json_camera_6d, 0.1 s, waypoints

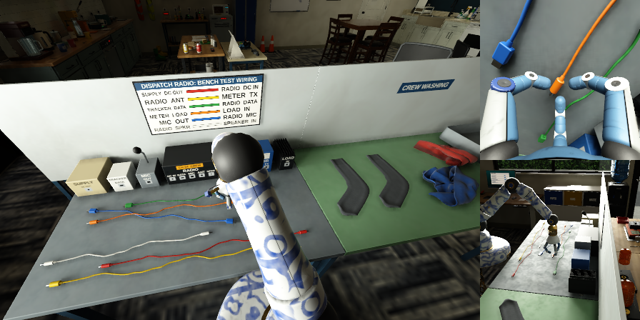R -52 179 851, -1 74 67, -15 -66 73, 32, tips 0 -24 132, 20 12 133, -20 12 133. Base. Head -10 42. Camera 722, 0 -74 -67
{"arm": {"position": [-0.052, 0.179, 0.851], "rotation": [-0.989, 0.090, -0.118, -0.148, -0.664, 0.733], "gripper": 0.032, "thumb": [0.000, -0.024, 0.132], "index": [0.020, 0.012, 0.133], "middle": [-0.020, 0.012, 0.133]}, "base": [0.000, 0.000, 0.000], "head": [-0.173, 0.734]}

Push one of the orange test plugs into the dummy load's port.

{"arm": {"position": [-0.056, 0.178, 0.852], "rotation": [-0.989, 0.091, -0.120, -0.150, -0.664, 0.732], "gripper": 0.032, "thumb": [0.000, -0.024, 0.132], "index": [0.020, 0.012, 0.133], "middle": [-0.021, 0.012, 0.133]}, "base": [0.001, 0.000, 0.001], "head": [-0.168, 0.735]}
